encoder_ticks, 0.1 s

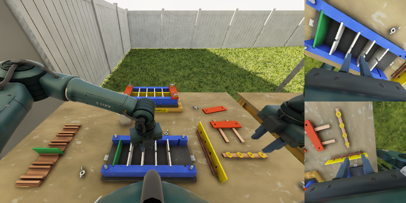R joints 133 93 -119 131 -82 101 -50, 298 -366 217, 1 0 -100, -100 0 -1, 36. L joints 101 19 -108 117 -87 72 111, 334 23 119, 0 0 -100, 25 -97 0, 25. Torso joints 455. Base. Head 0 38. Camera 116 0 533, 79 0 -62, 0 -100 0
3563,3105,690,3543,1109,3198,1480,36,3195,2259,815,3377,1057,2868,3307,25,455,0,0,2048,2048,2480

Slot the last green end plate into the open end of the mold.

3563,3105,691,3543,1109,3198,1480,36,3209,2378,789,3444,1039,2871,3356,25,455,0,0,2048,2048,2480
